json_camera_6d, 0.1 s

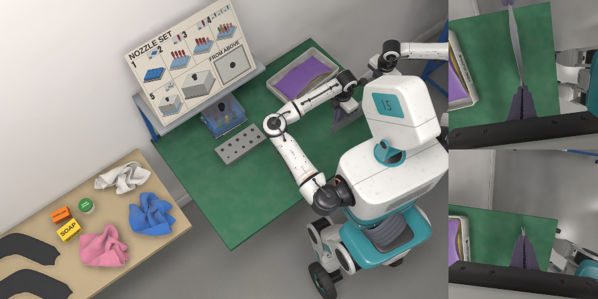R 631 -241 1902, 9 46 88, 56 71 -43, 2. L 456 -126 1860, 9 46 89, 56 71 -43, 2. Base. Camera 1763, -9 -46 -88
{"right": {"position": [0.631, -0.241, 1.902], "rotation": [0.820, -0.538, 0.194, 0.565, 0.705, -0.429], "gripper": 0.002}, "left": {"position": [0.456, -0.126, 1.860], "rotation": [0.826, -0.532, 0.186, 0.556, 0.714, -0.426], "gripper": 0.002}, "base": [0.000, 0.000, 0.000]}

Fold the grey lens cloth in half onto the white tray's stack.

{"right": {"position": [0.630, -0.245, 1.893], "rotation": [0.820, -0.539, 0.194, 0.565, 0.704, -0.430], "gripper": 0.002}, "left": {"position": [0.455, -0.130, 1.852], "rotation": [0.826, -0.532, 0.188, 0.557, 0.713, -0.426], "gripper": 0.001}, "base": [0.000, 0.000, 0.000]}
